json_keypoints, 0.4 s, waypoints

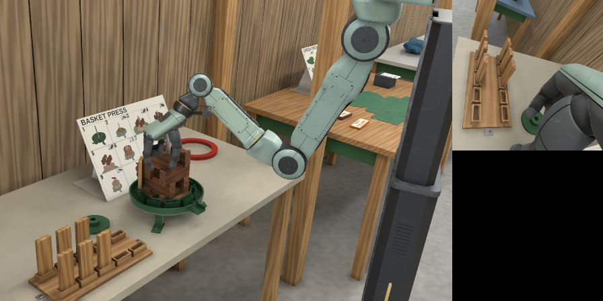R 583 136 250, -6 5 -100, 75 66 -1, 26, tips 19 25 149, 20 88 150, 8 52 90, -13 49 80. Base. Camera -31 1373 930, 29 -86 -41, -93 -35 8
{"arm": {"points": [589.7, 129.9, 369.3, 565.2, 121.1, 249.9, 599.9, 151.7, 249.5], "thumb": [19.4, 24.7, 148.9], "index": [19.7, 87.8, 149.7], "middle": [8.1, 52.4, 89.6], "ring": [-13.5, 48.6, 79.8]}, "base": [0.0, 0.0, 0.000]}

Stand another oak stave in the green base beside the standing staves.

{"arm": {"points": [619.8, 289.1, 318.0, 601.4, 272.1, 198.4, 619.4, 314.5, 198.5], "thumb": [19.2, 24.9, 148.9], "index": [19.7, 87.4, 150.4], "middle": [8.0, 52.6, 89.8], "ring": [-13.5, 48.6, 79.9]}}
